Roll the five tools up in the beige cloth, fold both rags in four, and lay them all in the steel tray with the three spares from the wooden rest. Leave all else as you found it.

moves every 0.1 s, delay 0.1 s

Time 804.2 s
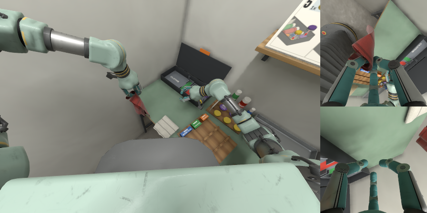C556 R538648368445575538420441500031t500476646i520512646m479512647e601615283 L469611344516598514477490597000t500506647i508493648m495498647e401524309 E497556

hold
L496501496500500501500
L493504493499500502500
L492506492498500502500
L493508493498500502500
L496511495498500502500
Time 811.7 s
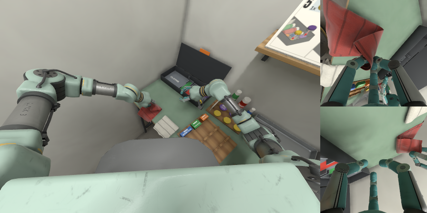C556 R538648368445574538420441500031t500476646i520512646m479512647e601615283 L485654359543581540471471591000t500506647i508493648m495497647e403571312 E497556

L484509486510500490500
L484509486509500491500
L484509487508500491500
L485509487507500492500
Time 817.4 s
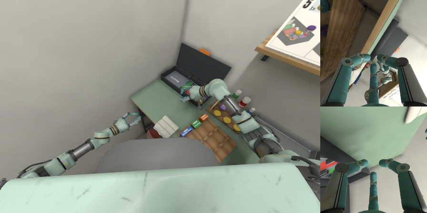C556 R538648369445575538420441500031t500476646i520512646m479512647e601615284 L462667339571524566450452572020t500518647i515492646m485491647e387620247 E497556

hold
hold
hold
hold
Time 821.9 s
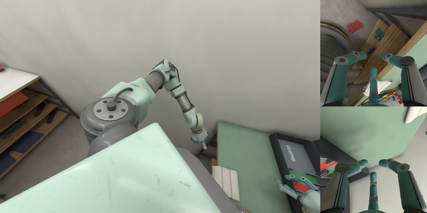C550 R637649264506575566461441570031t500476646i520512646m479512647e593616168 L565674320540591487570479568040t500528647i524486646m476486646e502575364 E562550

E568494
hold
hold
hold
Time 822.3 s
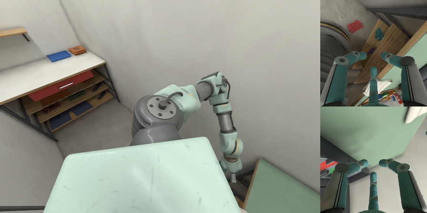C550 R639652201532575558492441580031t500476646i520512646m479512647e560618131 L595677281531591472591479534040t500528647i524486646m476486646e556578347 E583548

hold
hold
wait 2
R488497491497500502500t500496500i504502500m497502500
R477497483494499503500
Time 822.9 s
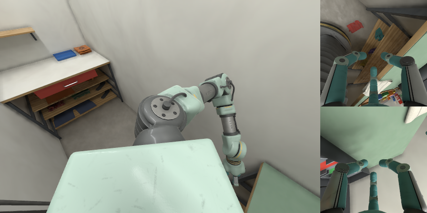C548 R640648200534575557495441580032t500476646i520512646m479512647e559615132 L599673281530591471593479531040t500528647i524486646m476486646e562574348 E584548

R468496475492499504500
R465496473491499505500
R465496472491499505500
R465496472491499506500
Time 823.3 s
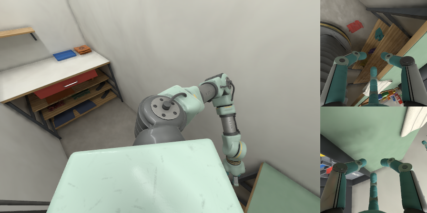C548 R630647193530581551497448585039t500472647i524514646m476513647e555611125 L599673281531591471593479531040t500528647i524486646m476486646e562574348 E584548

R465496472491499506500
R465496472491499506500
R465496472491499505500e487482477
R465496472490499505500
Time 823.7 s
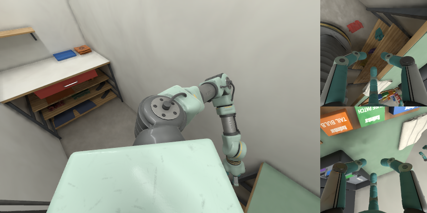C548 R619647183525587542499457590039t500472646i524514646m476514647e551605115 L599673281530591471593479531040t500528647i524486646m476486646e562574348 E584548

R466497472490499505500
R467498471491499506500
R468499470491499506500
R469500468491500506500
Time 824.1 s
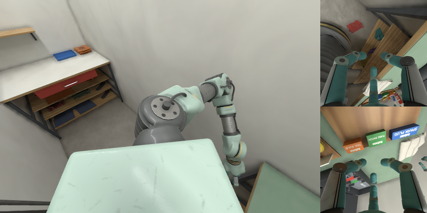C548 R608646173519593533500467594039t500472646i524514646m476514647e546598107 L599673281530591471593479531040t500528647i524486646m476486646e562574348 E584548

R470501468491499505500
R471502467490499505500
R471503466490499505500
R471503466490499506500
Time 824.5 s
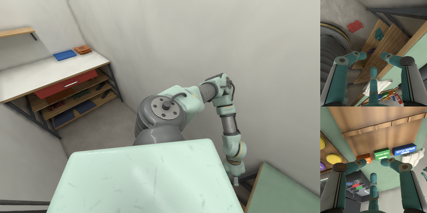C548 R598647162513596523501477597039t500472646i524514646m476514647e541590100 L599673281530591471593479531040t500528647i524486646m476486646e562574348 E584548

R472503465491500506500
R472504465491500506500
R472504465491499505500
R472504466491499505500
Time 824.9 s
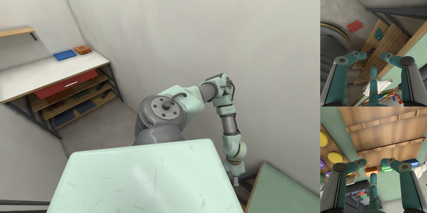C548 R588649149506599511502489599039t500472646i524514646m476514647e535579094 L599673281530591471593479531040t500528647i524486646m476486646e562574349 E584548

R472503465491499505500
R473503467491499505500
R480502476493499504500
hold
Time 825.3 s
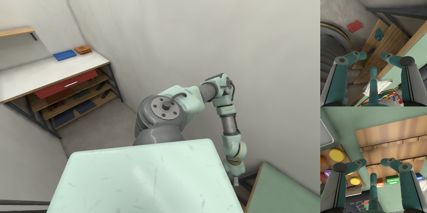C548 R581650139502600502501497600039t500472646i524514646m476514647e531572091 L599673281530591471593479531040t500528647i524486646m476486646e562574349 E584548

hold
hold
hold
hold
B500502504
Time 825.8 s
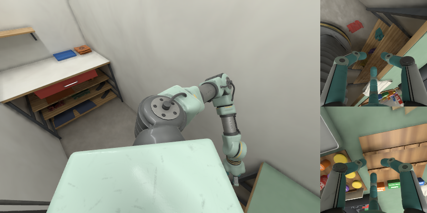C548 R579651137500600500501500600039t500472646i524514646m476514647e531570090 L599673281530591471593479531040t500528647i524486646m476486646e562574349 E584548

B498508515
B496517530
B494525545
B493532557
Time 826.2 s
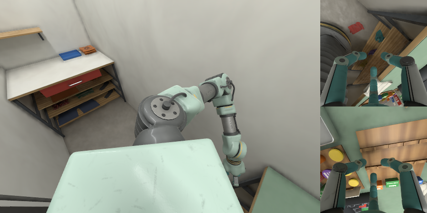C547 R580652140500600501499499600039t500472646i524514646m476514647e532570094 L598673285531591472592479533040t500528647i524486646m476486646e559574353 E584548

B491537565
B490539569
B490539570
B490536567
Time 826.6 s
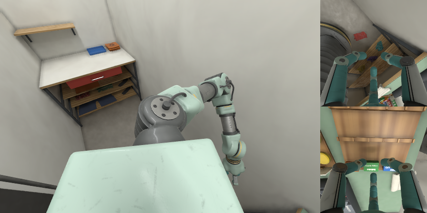C547 R578648144500600500499500600039t500472646i524514646m476514647e530567096 L595671289531591471592479533040t500528647i524486646m476486646e556571355 E584548

B491532559
B494526548
B496519534
B498510519
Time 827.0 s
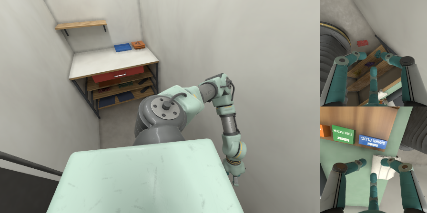C548 R578649140500600500500500600039t500472646i524514646m476514647e530569092 L596672285531590471592479532040t500528647i524486646m476486646e558573351 E584548

B501504509
B506505514
B511511529
L500500503 B517517545
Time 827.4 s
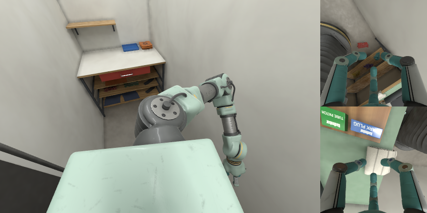C548 R578652136500600500500500600039t500472646i524514646m476514647e530571090 L597674280531591471592479532040t500528647i524486646m476486646e560575348 E584548

B521522557
B524526566
B525528570
B525527570
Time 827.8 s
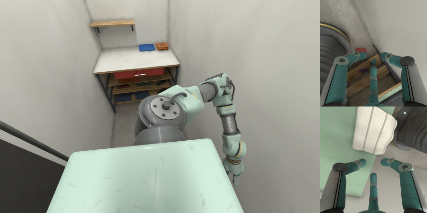C548 R587654146500600500494500600039t500472646i524514646m476514647e546573099 L598676292532591473590479537040t500528647i524486646m476486646e554577359 E584548

B524525566
B521522559
B517517547
B511512533
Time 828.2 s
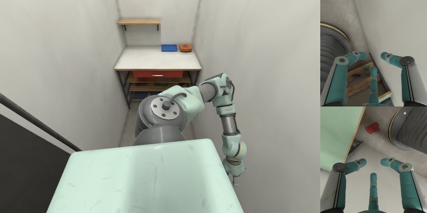C549 R582653140500600500498500600039t500472646i524514646m476514647e537572093 L598676285531591472592479534040t500528647i524486646m476486646e557576352 E584548

B506506517
hold
hold
hold
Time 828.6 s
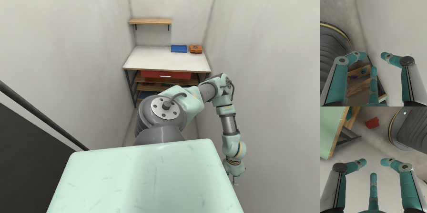C548 R573651134500600500502500600039t500472646i524514646m476514647e524570088 L595674278530591470593479530040t500528647i524486646m476486646e559574346 E584548

hold
hold
hold
hold
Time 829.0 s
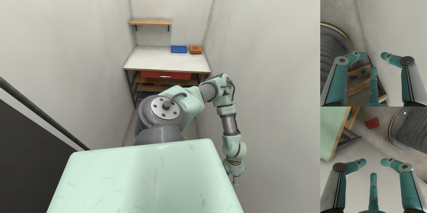C548 R576655136500600500502500600039t500472646i524514646m476514647e527574091 L597677281530591471593479531040t500528647i524486646m476486646e560578349 E584548

hold
hold
hold
hold
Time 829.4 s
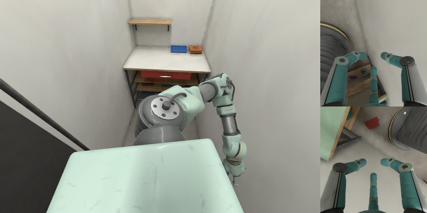C548 R574651135500600500502500600039t500472646i524514646m476514647e525570089 L596674279530591470593479530040t500528647i524486646m476486646e560574347 E584548

hold
R498500503t500499500i501501500m499501500
R494506512t500497500i503502500m497502500
R489513522
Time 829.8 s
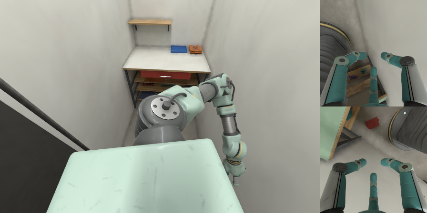C548 R574652136500600500502500600041t500471647i525514646m475514647e525571090 L596674279530591470593479530040t500528647i524486646m476486646e560574347 E584548

R486520529
R485524531
R485528531
R486532529
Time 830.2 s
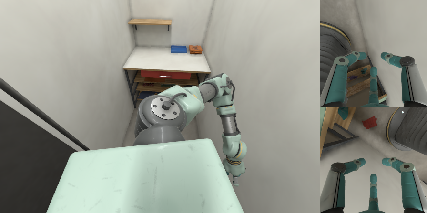C548 R570658144500600500502500600046t500469647i527516646m473515647e526579092 L596674279530591470593479530040t500528647i524486646m476486646e560575347 E584548

R487537525
R488542522
R489547518
R489551516
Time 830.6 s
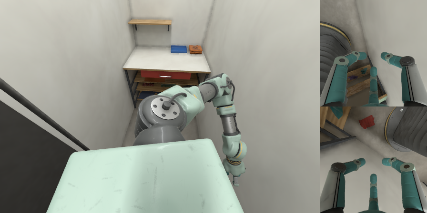C548 R566673153500600500502500600046t500469647i527516646m473515647e525596099 L596674279530591470593479530040t500528647i524486646m476486646e560574347 E584548

R490554514
R490557512
R491558511e487538527
R490559510
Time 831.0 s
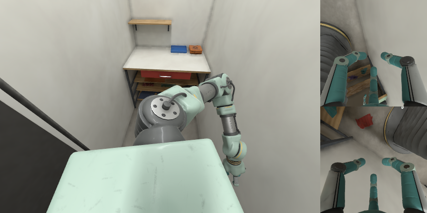C548 R564690157500600500502500600046t500469647i527516646m473515647e523605104 L596674279530591470593479530040t500528647i524486646m476486646e560574347 E584548

R490559509
R489558508
R489558506
R489557505
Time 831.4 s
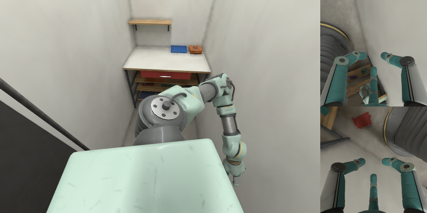C548 R560712160500600500502500600046t500469647i527516646m473515647e518618115 L596674279530591470593479530040t500528647i524486646m476486646e560575347 E584548

R489557504
R489556504
R489555503
R489555502
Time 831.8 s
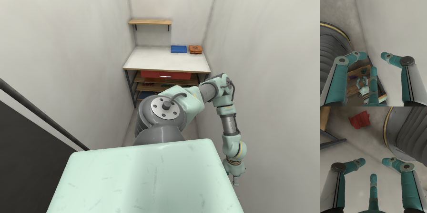C548 R557731161500600500502500600046t500469647i527516646m473515647e517626125 L596674279530591470593479530040t500528647i524486646m476486646e560575347 E584548

R488555502
R488552501
R491537501
hold
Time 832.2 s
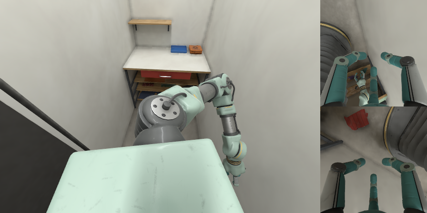C548 R554748162500600500502500600046t500469647i527516646m473515647e519633137 L596674279530591470593479530040t500528647i524486646m476486646e560575347 E584548

hold
hold
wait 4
R500500500
hold
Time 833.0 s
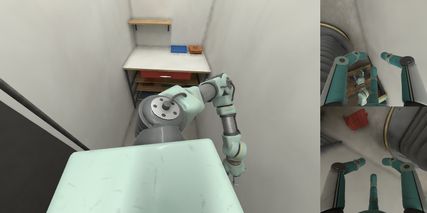C548 R553750161500600500502500600046t500469647i527516646m473515647e519634139 L596674279530591470593479530040t500528647i524486646m476486646e560575347 E584548

hold
hold
hold
R500501499 L499500500
R500504499e500506501 L499504500e501505499
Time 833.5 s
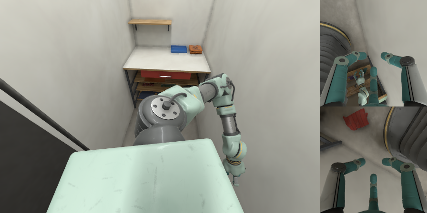C548 R553750161500600500502500600046t500469647i527516646m473515647e519634139 L596674279530591470593479530040t500528647i524486646m476486646e560575347 E584548

R500508500e500511501 L499508500e501510499
R499513500e499516500 L499513500e501515499
R499518500e500520499 L499517500e501519499
R499522500e501524500 L499522500e501523499
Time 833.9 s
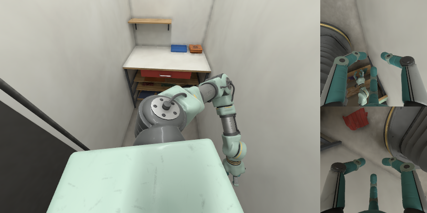C548 R550753159500600500504500600046t500469647i527516646m473515647e516636138 L595677277530591470593479529040t500528647i524486646m476486646e560577345 E584548

R499527500e502527502 L499526500e501527499
R500530500e503529505 L499530499e501530498
R500531500e503530506 L499531499e501531498
R500530500e503529504 L499530499e501530498
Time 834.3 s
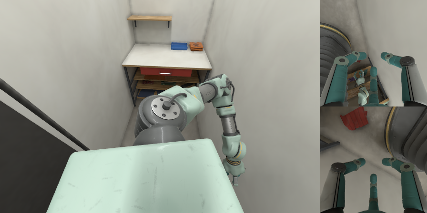C548 R551753156500600500503500600046t500469647i527516646m473515647e517635135 L595676274530591470593479529040t500528647i524486646m476486646e559575341 E584548

R500527499e502528501 L499527500e501528499
R500526500e501527500 L499526500e501527499
R500526500e501527500 L499525500e501527499
R499526500e501528501 L499526500e501527499
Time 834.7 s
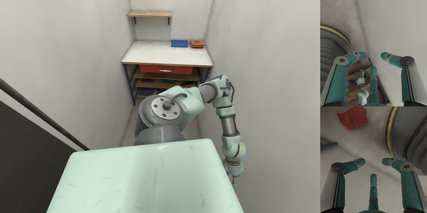C548 R557753163500600500501500600046t500469647i527516646m473515647e524634142 L598676282530591471593479531040t500528647i524486646m476486646e561576348 E584548

R499525500e500527500 L499525500e501526499
R499524500e500526499 L499524500e501525499
R500525500e501527501 L499525500e501526499
R500525499e501527501 L499525500e501526499
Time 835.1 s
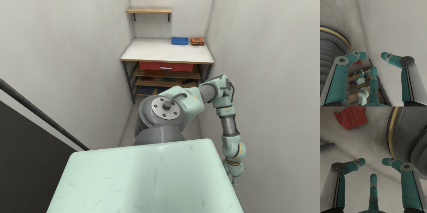C548 R552756162500600500501500600046t500469647i527516646m473515647e519638141 L594679280530591471593479531040t500528647i524486646m476486646e557579347 E584548

R500525500e501527501 L499525500e501526499
R500525500e501526500 L499525500e501526499
R499525500e501526499 L499524500e501526499
R500526500e501527501 L499526500e501527499
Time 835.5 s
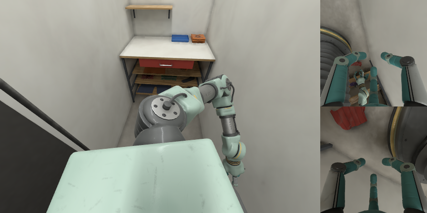C547 R557754164500600500500500600046t500469647i527516646m473515647e524636143 L598678283531591471592479532040t500528647i524486646m476486646e561577349 E584548

R500526500e501527501 L499526500e501527499
R500525500e501527501 L499526500e501527499
R499525500e501526500 L499525499e501526499
R499524500e500526500 L500524499e501526499
